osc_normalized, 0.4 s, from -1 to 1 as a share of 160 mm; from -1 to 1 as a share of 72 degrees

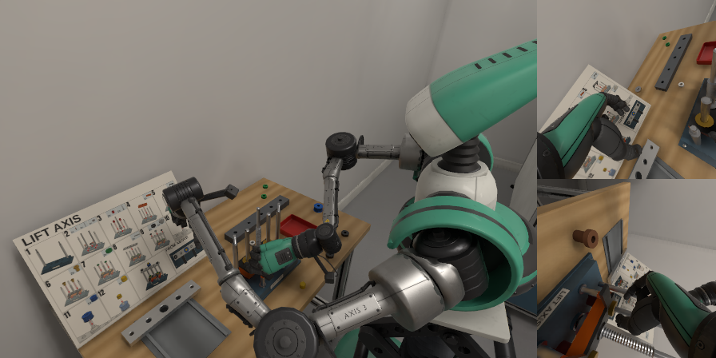R 463 158 877, 81 -26 -52, 31 95 -1, 19, tips 15 23 124, 15 69 125, 6 45 63, -10 42 55, -22 42 51. L 604 218 964, 1 -1 -100, -71 71 -1, 66, tips 16 -6 124, 24 -87 125, 7 -88 125, -10 -40 66, -22 -40 59. Base. Camera 160 678 1498, 39 -77 -51, -89 -46 1

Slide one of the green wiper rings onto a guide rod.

[-0.032, 0.011, 0.025, 0.000, 0.000, 0.000, 0.54, 0.000, 0.000, 0.000, 0.000, 0.007, -0.001, 0.000, -0.005, 0.050, 0.001, -0.012, 0.054, 0.002, -0.005, 0.018, 0.000, 0.000, 0.000, 0.000, 0.000, 0.000, -0.37, 0.000, 0.000, 0.000, 0.000, 0.000, 0.000, 0.000, 0.000, 0.000, 0.000, 0.000, 0.000, 0.000, 0.000, 0.000, 0.000, 0.000, 0.000]
